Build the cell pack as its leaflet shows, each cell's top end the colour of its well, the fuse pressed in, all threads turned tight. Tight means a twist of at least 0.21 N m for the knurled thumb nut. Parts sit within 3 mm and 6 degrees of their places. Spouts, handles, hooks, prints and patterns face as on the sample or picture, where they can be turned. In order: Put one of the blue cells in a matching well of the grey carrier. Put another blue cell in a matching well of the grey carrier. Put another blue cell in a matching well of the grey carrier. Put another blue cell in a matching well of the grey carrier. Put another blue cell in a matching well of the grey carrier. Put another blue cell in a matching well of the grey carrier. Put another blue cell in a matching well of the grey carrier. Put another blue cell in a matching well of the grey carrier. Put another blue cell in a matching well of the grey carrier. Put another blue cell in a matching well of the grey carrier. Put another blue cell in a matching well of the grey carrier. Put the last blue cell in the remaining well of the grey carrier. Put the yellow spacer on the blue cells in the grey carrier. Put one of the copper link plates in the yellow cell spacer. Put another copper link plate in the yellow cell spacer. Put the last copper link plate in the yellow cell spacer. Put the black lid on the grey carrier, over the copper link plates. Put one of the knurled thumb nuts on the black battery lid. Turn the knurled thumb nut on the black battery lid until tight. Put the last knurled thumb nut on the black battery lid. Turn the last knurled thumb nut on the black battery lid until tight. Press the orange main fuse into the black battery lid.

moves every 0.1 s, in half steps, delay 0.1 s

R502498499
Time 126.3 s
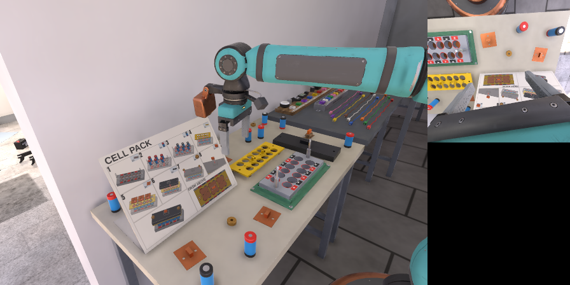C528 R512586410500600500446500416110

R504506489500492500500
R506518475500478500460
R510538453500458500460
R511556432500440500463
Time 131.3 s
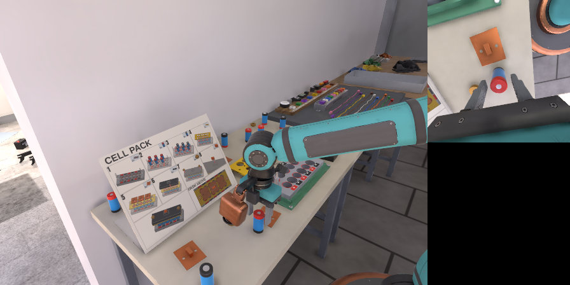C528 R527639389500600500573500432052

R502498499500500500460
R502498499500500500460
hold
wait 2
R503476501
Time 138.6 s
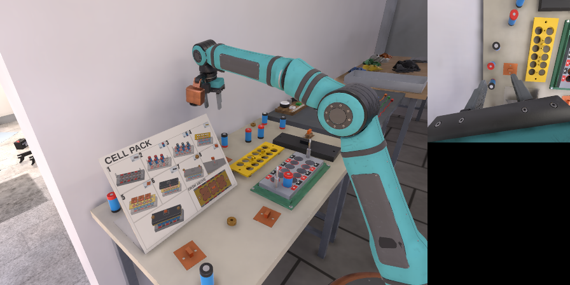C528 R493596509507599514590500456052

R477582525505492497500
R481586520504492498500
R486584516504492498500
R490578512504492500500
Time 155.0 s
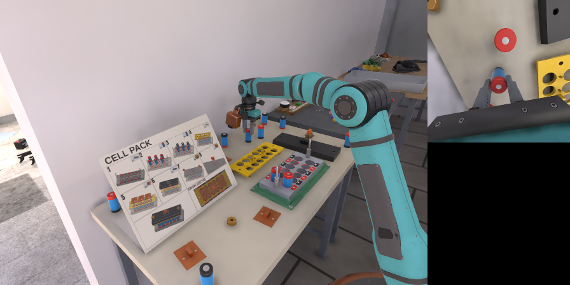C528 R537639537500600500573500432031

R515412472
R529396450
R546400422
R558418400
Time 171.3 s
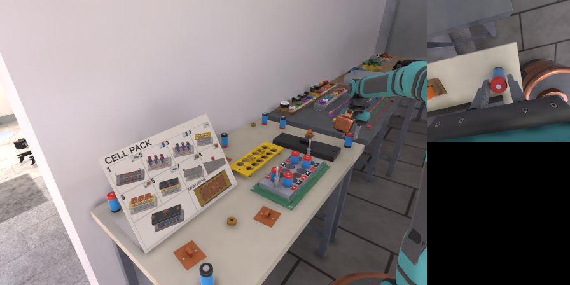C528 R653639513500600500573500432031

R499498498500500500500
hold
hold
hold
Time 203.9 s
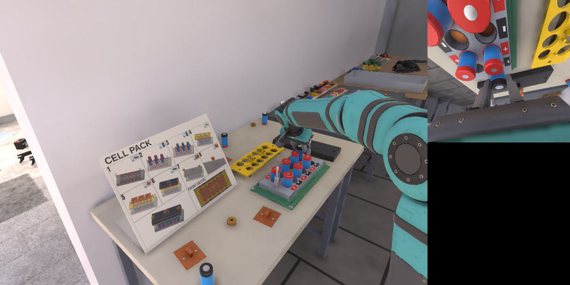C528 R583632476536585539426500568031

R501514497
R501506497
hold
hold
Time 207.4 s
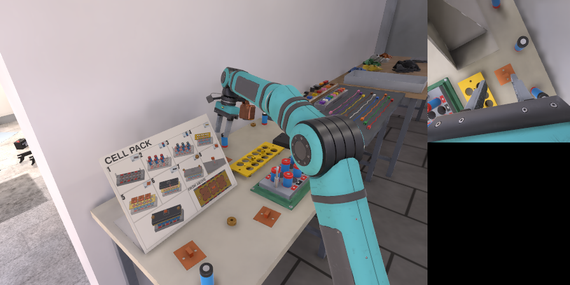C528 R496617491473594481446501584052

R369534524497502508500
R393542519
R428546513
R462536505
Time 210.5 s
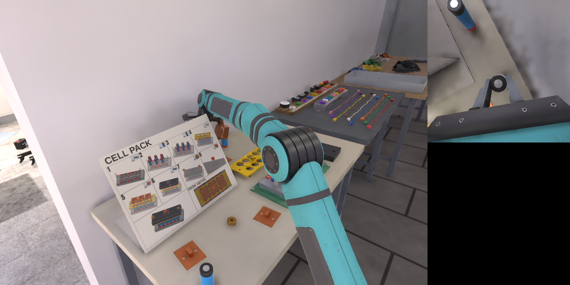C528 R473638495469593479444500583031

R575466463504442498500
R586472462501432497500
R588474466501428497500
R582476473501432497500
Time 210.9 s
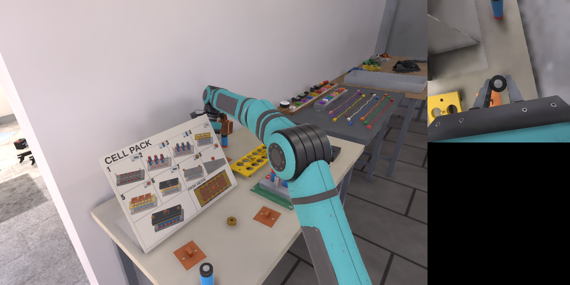C528 R485633489478593471420500560031

R573480480500436500500
R564482484500442500500
R559484489500446500500
R558484491500448500500
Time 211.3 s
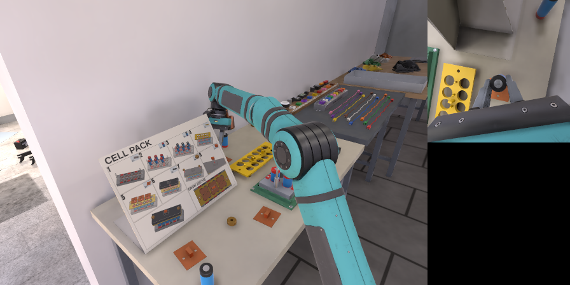C528 R496630486489593466405500530031

R558482491500448500500
R563482491500442500500
R570478488500434500500
R578476486500426500500
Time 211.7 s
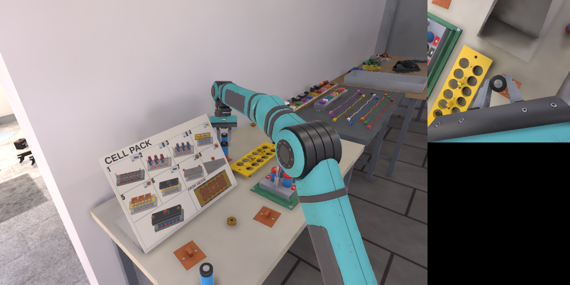C528 R507628484502593464400500494031

R584474485499420498500
R586474484499418498500
R586474484499416498500
R586472484500416500500
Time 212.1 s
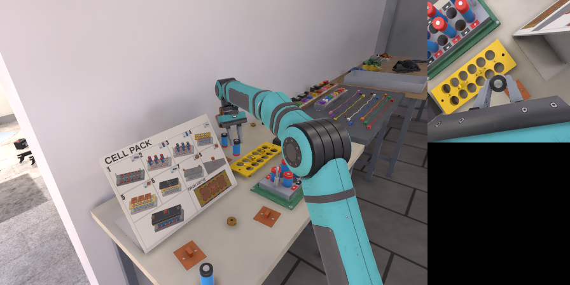C528 R521624482518593468413500450031

R587472486500416500500
R587472486500416500500
R590472487501416497500
R593472485501416497500
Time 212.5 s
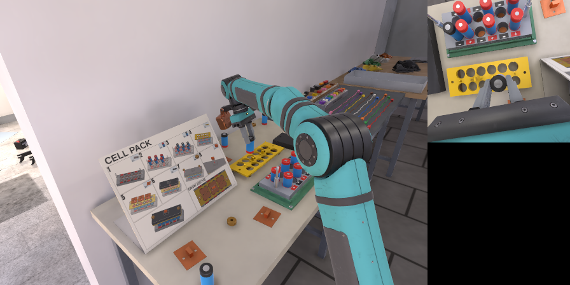C528 R536620480531593480448499415031

R597472484501416497500
R599472480500416500500
R604474480500416500500
R609474477500416500500
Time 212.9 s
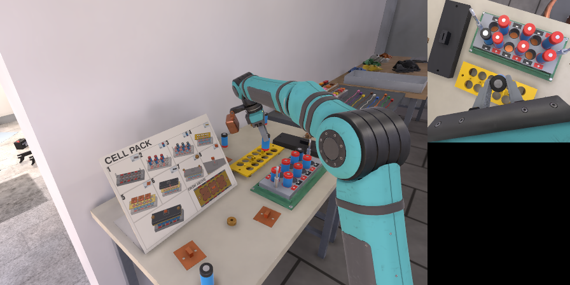C528 R550617478537593496489500401031

R616476474502418499500
R622480471502420499500
R626482467502426499500
R625486468499430498500
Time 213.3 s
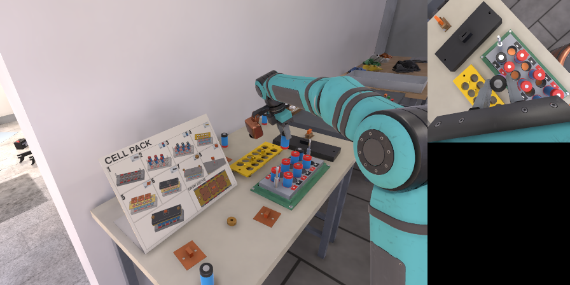C528 R569614474535593514537500407031

R616488468499438498500
R588500475499454498500
R556510483500470500500
R527512491
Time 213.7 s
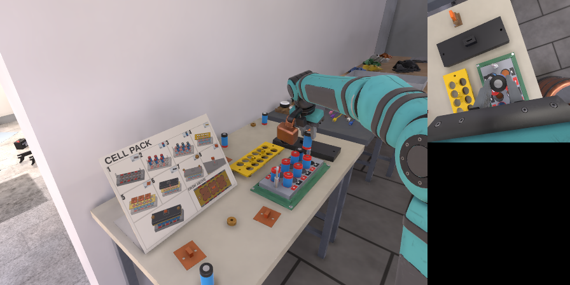C528 R590613468527593526570500429031

hold
R503498496
hold
hold
hold
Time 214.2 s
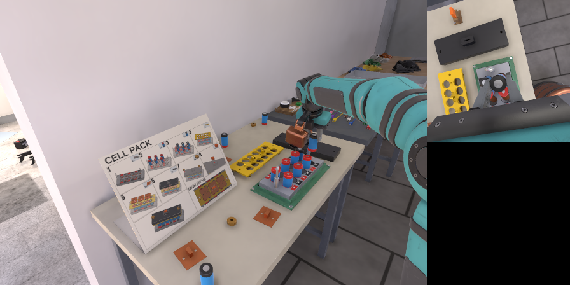C528 R592614468526593527573500432031

R501518497
R501538497
R501560497
R501566497
R501560497
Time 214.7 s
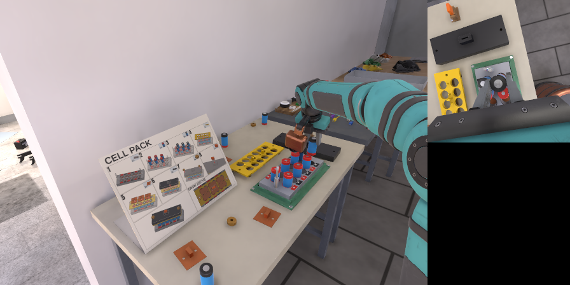C528 R592620468526593527573500432031

R501548497
R501534497
R501530497
R501526497
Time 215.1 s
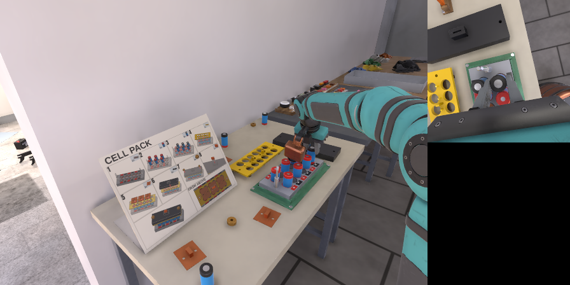C528 R592629468526593527573500432031

R501524497
R501514497
hold
hold
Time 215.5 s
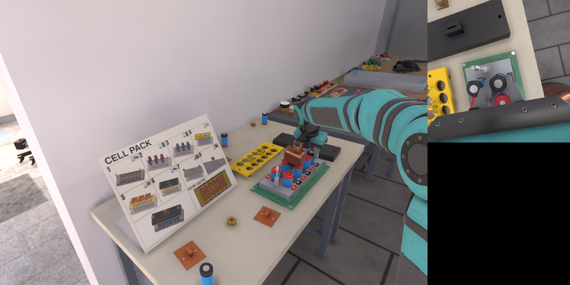C528 R592634468526593527573500432031

hold
R501498497500500500510
R501498497502500499509
hold
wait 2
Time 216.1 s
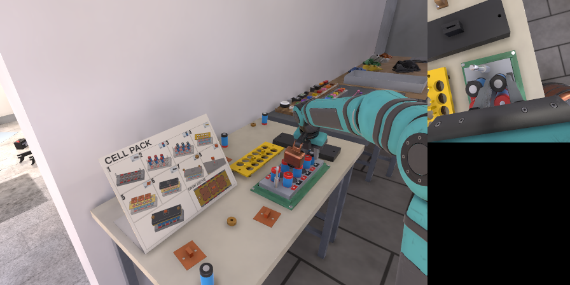C528 R592634468526592528573500432031

hold
R501494497
R501476497
R501454497
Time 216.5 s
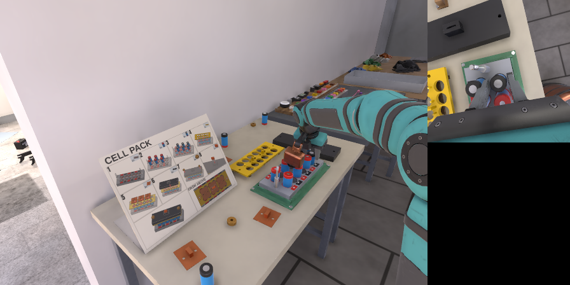C528 R592634468526592528573500432040

R501428497
R495414503498500501500
R466418521495500504500
R433436544492500506512
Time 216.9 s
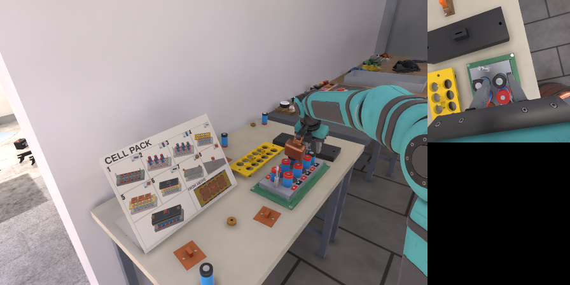C528 R592623468526593527573500432040

R405460565491500509500
R391478574491500509500
R386486576491500509500
R385490574491500509500
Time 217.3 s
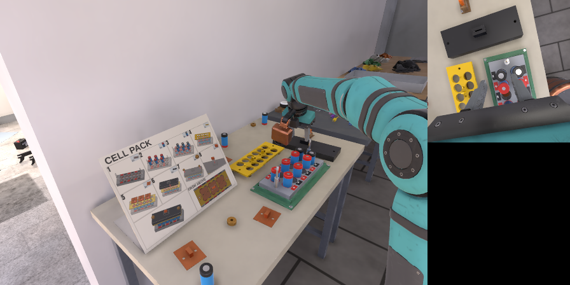C528 R576616479521595522573500432052

R385494574491500509500
R385496574492500511500
R385498574490498512500
R386498576490498512500
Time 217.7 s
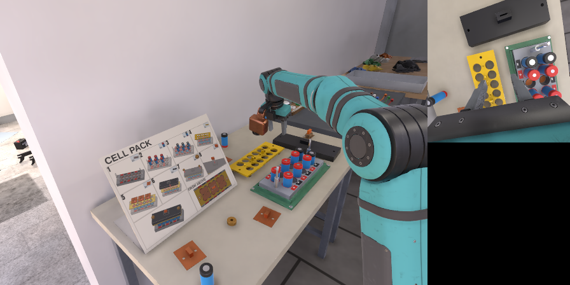C528 R556615492516597517573500432052

R386500576489500510500
R386502576491500509500
R385504574491500509500
R387508574492500511500
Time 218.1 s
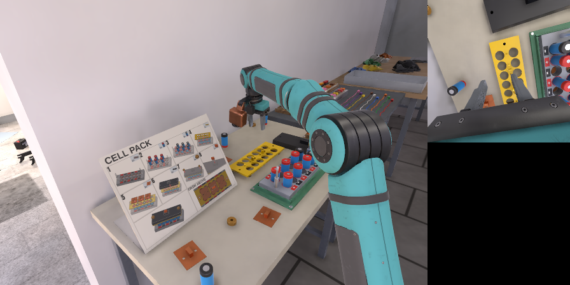C528 R539616504511599511573499432052

R387512574490500512500
R391520574490500512500
R394532570491498509500
R406542562491500509500
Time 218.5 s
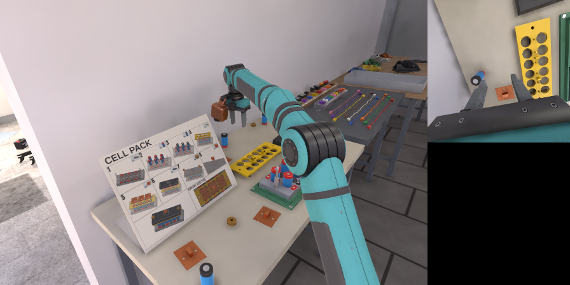C528 R520618517505600505573500432052

R431546545495500507500
R460544527496500506500
R482528509
R496510500499500503500
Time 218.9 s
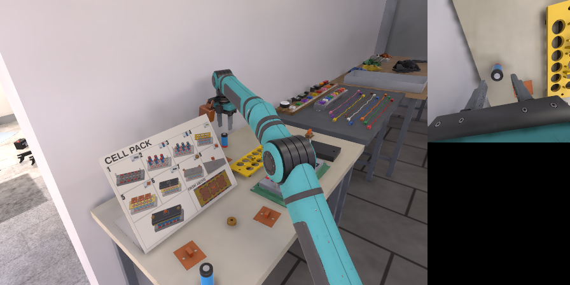C528 R506627527501600501573500432052

hold
hold
hold
R503516496
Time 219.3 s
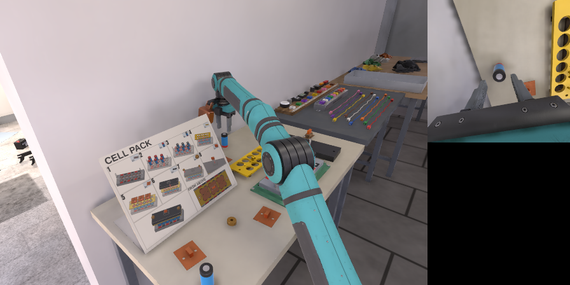C528 R506628527500600500573500432052

R502534495
R502548495
R500548496
R501538497
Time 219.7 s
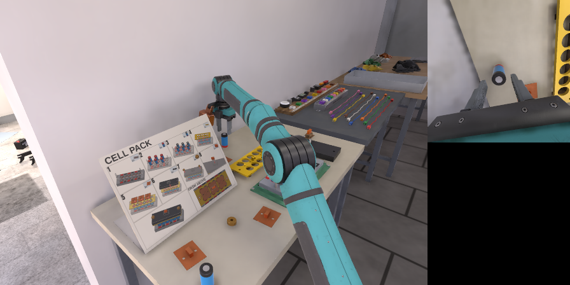C528 R506633527500600500573500432052

R501526497
hold
hold
hold
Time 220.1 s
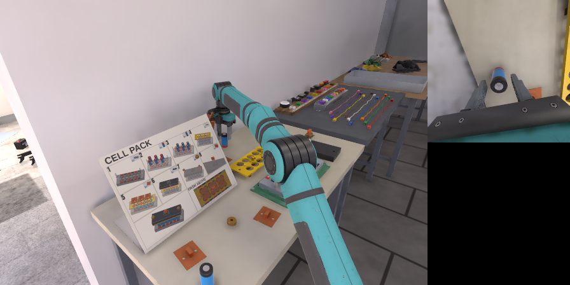C528 R506639527500600500573500432052

R501498497500500500460
R501498497500500500460
R501498497500500500460
R501496497500500500490
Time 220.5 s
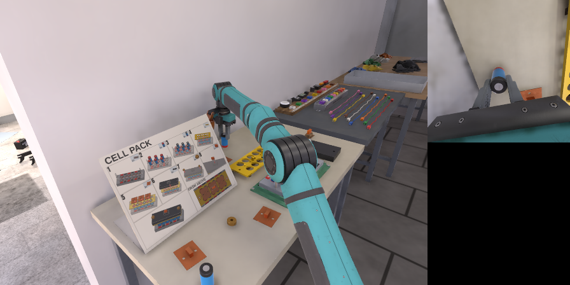C528 R506639527500600500573500432031

R501496497500500500490
R501496497500500500490
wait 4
R503474496
R505452496
R511424490
R516410483
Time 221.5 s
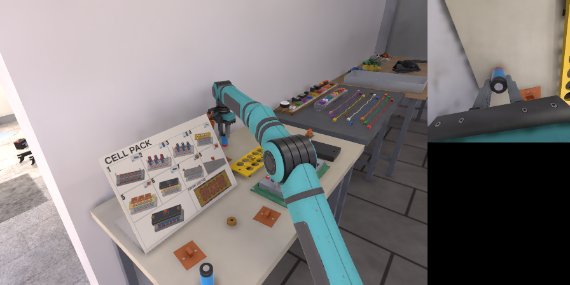C528 R506636527500600500573500432031

R531400467
R545398451
R564404435
R577416422
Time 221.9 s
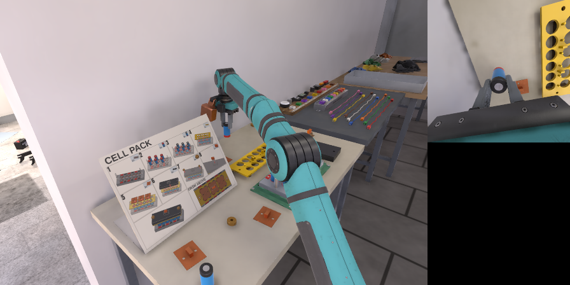C528 R510621523500600500573500432031

R588436412
R595452404
R598468400
R599480398
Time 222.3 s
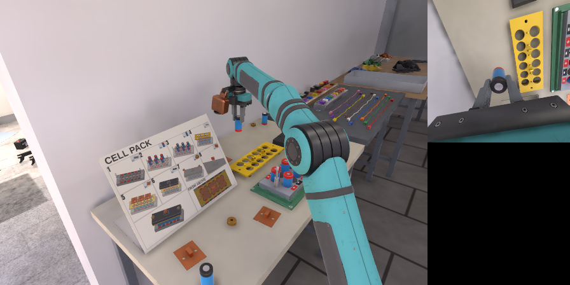C528 R526609507500600500573500432031

R600488400
R599492398
R600494400
R599498398
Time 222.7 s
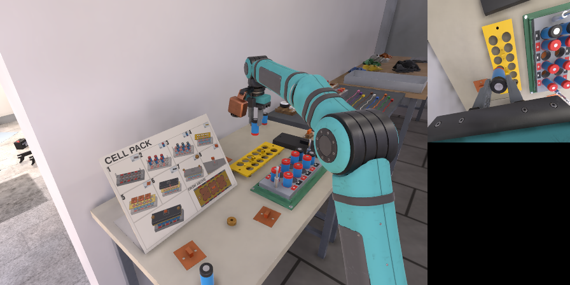C528 R543607490500600500573500432031

R599502398
R599506398
R596512401
R589520409
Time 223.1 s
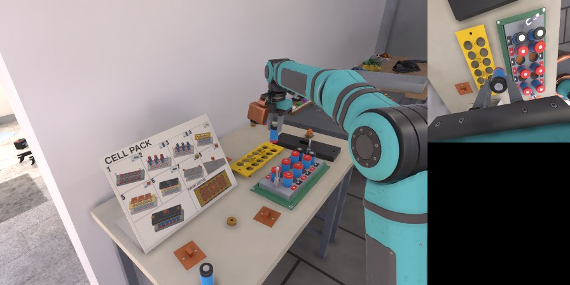C528 R559609472500600501573501432031

R564530435
R537534462
R515526486
R505512496
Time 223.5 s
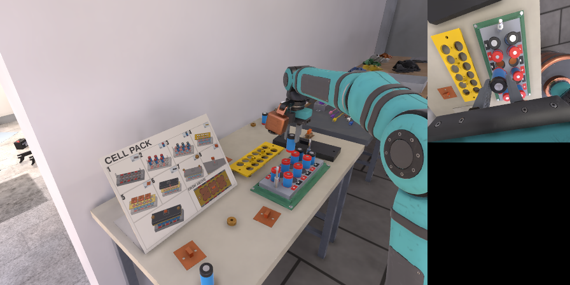C528 R569614462500600500573500432031

R503500496
hold
hold
R501516497
R502538499
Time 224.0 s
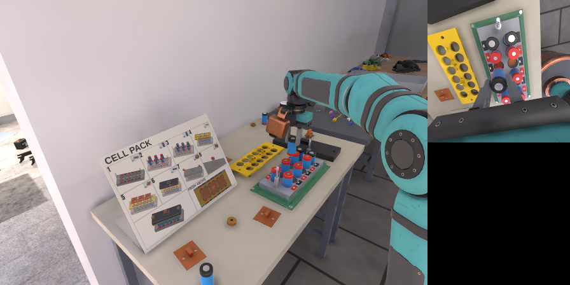C528 R570615462500600500573500432031

R502560499
R502566499
R501558497
R501546497
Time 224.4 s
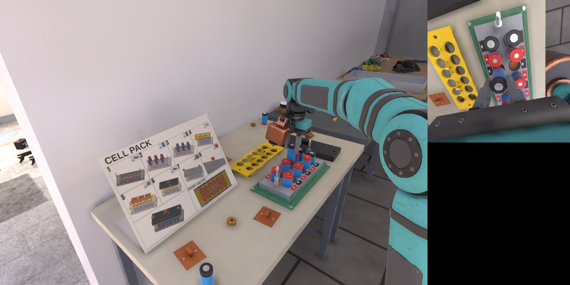C528 R570624462500600500573500432031

R501534497
R501528497
R501526497
R501524497
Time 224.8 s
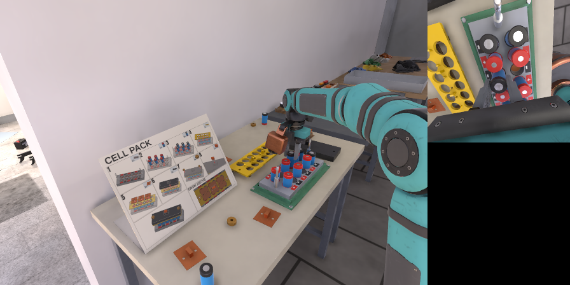C528 R570632462500600500573500432031

R501516497
hold
hold
hold
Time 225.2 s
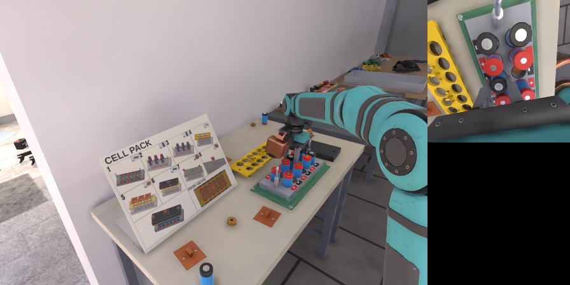C528 R570635462500600500573500432031

R501496497500500500510
R501496497500500500509
hold
hold
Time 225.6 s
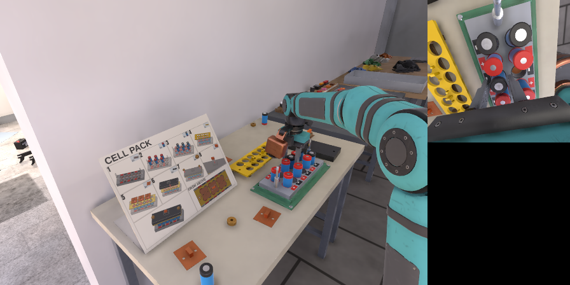C528 R570635462500600500573500432040

R501494497
R501480497
R499460498
R493436499500510500500
R483422502500522500500
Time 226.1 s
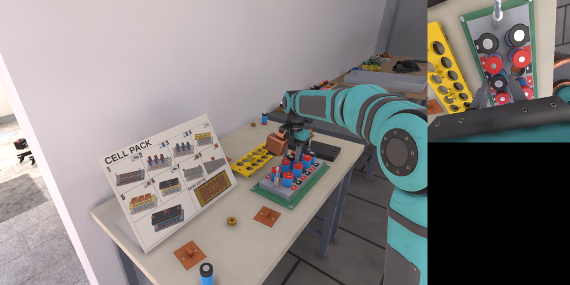C528 R569632462500600500573500432040

R455426504500542500500
R427440509500556500500
R403458512500568500500
R395470514500572500500
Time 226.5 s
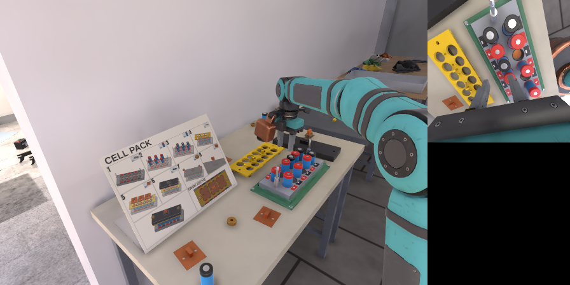C528 R559619464500600500550499413040

R397478513502570499500
R403480512503564501500
R424484508501552502500
R447486506501538502500
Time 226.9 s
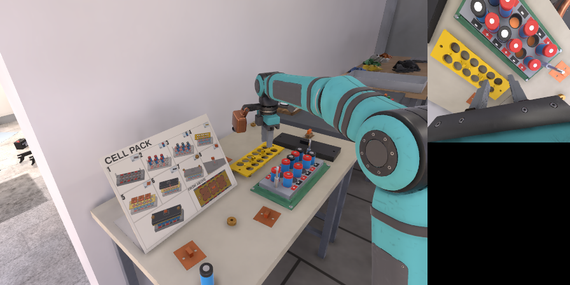C528 R542616466501600500513500401040

R472492503
hold
R496496497500502500500
hold
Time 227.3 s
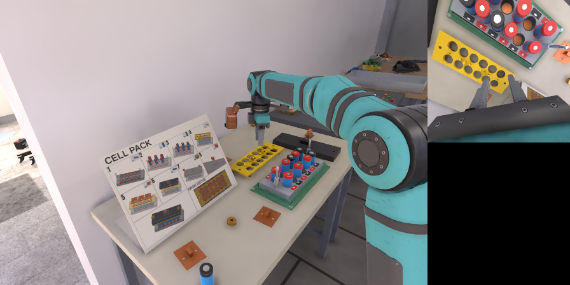C528 R539616467501600500504500400040

hold
B500499500
B500493495
B500482485
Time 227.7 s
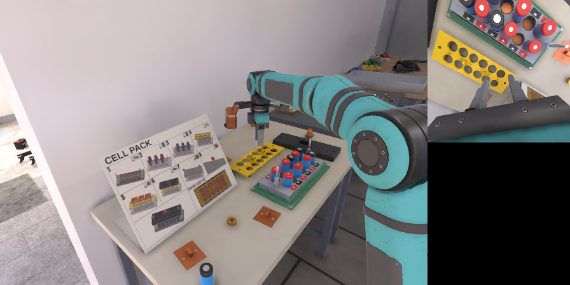C528 R539616467501600500504500400040

B500467473
B499454463
B499444456
B498438450
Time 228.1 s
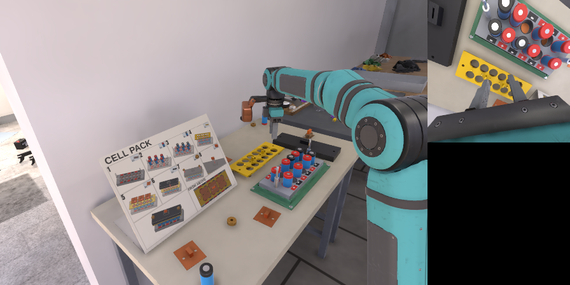C528 R559616484501600500496500400040

R501496497 B498434447
B498433445
B498435447
B498441452
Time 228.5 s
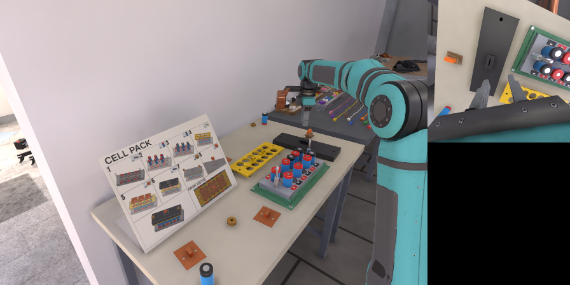C528 R606616514501600499479500402040

B499449459
B500461468
B500474478
B500488490
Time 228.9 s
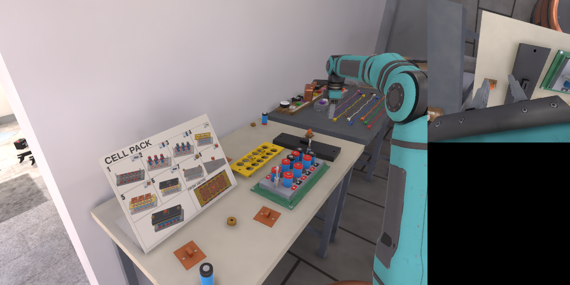C528 R633616526500600499470499405040

hold
hold
hold
hold
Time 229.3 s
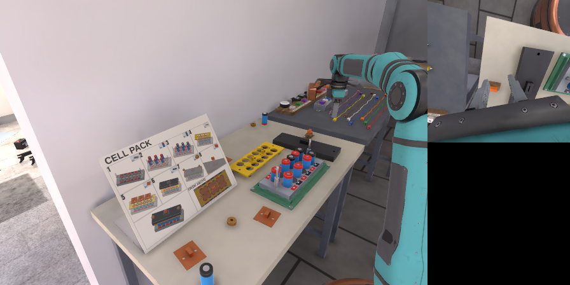C528 R636616527501600500469500405040

hold
hold
R482498513500492500500
R460500533500482500512
R432506560500468500500
